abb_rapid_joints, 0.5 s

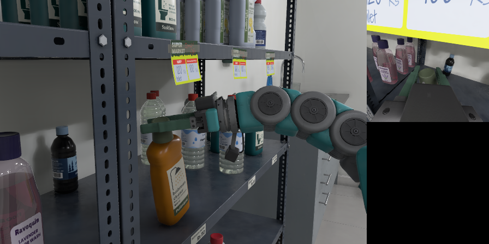R joints 8 -8 -1 18 35 19 -26, 422 109 1097, 93 33 -16, 34 -94 4, 42. Torso joints 103. Camera 43 653 1224, 48 -86 -18, -87 -49 0
MoveAbsJ [8.2,-8.3,-1.4,18.3,35.4,18.8,-25.8], vmax, fine, tool0;
g_MoveTo 42.0;
Set_torso [102.6];

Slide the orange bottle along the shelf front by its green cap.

MoveAbsJ [8.7,-8.1,-1.3,18.1,35.6,19.2,-24.0], vmax, fine, tool0;
g_MoveTo 32.1;
Set_torso [101.5];
